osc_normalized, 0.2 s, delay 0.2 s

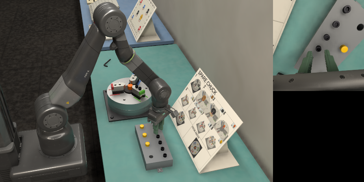R 513 6 95, 0 0 -100, -79 -61 0, 28. Base. Camera 195 -969 1051, 17 79 -59, 98 -22 0

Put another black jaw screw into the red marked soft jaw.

[0.001, 0.001, -0.088, 0.000, 0.000, 0.000, 0.49, 0.000, 0.000, 0.000]
